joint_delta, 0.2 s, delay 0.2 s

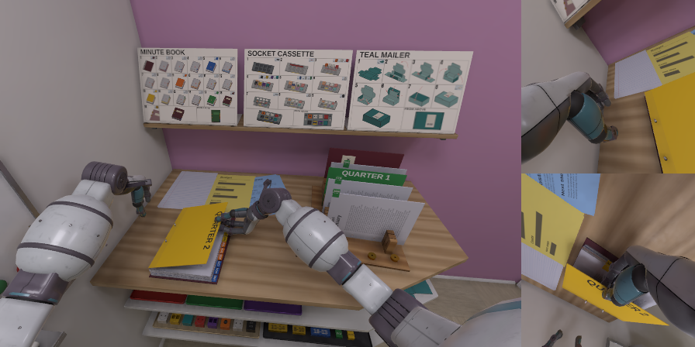R joints 31 29 -16 91 63 -69 135, 758 -179 93, 53 84 -13, -6 -12 -99, 0, tips 21 48 153, 33 65 154, 8 65 154. L joints 60 14 -37 72 25 -69 19, 896 64 157, 6 -2 -100, -98 20 -6, 52, tips 21 -22 153, 30 -94 154, 6 -94 154. Torso joints 555. Base. Head -26 34. Camera 126 -39 734, 75 -36 -56, -44 -90 0

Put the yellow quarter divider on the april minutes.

R500500498501496499503501t502523491i498493497m499488494 L500500500500500500500501t500500500i500500500m500500500 B500500500
